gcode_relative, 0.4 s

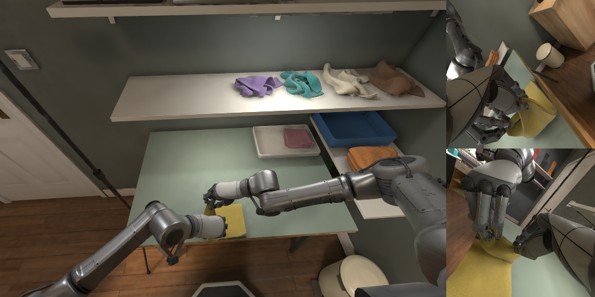R 448 9 909, 1 38 -92, 10 92 38, 2, tips 18 48 134, 27 61 138, 7 70 134, -11 59 131. L 363 7 907, 37 -8 -92, 7 100 -6, 1, tips 16 -37 136, 25 -54 136, 7 -54 136, -11 -51 131. Base. Camera 132 -5 1623, 65 -4 -76, -6 -100 0

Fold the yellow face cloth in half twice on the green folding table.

T1 G91 G1 X3.0 Y-16.0 Z-6.4 A4.5 B-0.9 C1.7 S0.4
T2 G91 G1 X1.3 Y-17.1 Z-6.1 A9.6 B1.8 C-5.8 S0.0
